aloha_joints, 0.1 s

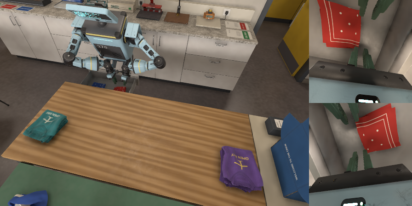R joints 101 1 -112 114 55 -64 32, 269 99 728, 2 28 -96, 100 -1 2, 16. L joints 86 59 -102 142 47 -72 -2, 266 195 729, 2 -14 -99, -100 0 -2, 16. Torso joints 386. Base. Camera 1463 700 1865, -66 -11 -74, -20 98 4
[1.500, 1.031, -1.774, 2.472, 0.823, -1.261, -0.036, 0.14, 1.771, 0.021, -1.961, 1.984, 0.962, -1.118, 0.564, 0.15, 0.386, 0.000, 0.000, 0.000]

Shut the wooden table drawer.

[1.539, 1.041, -1.745, 2.500, 0.892, -1.289, -0.041, 0.14, 1.802, 0.030, -1.927, 2.006, 1.010, -1.133, 0.552, 0.15, 0.386, 0.000, 0.000, 0.000]
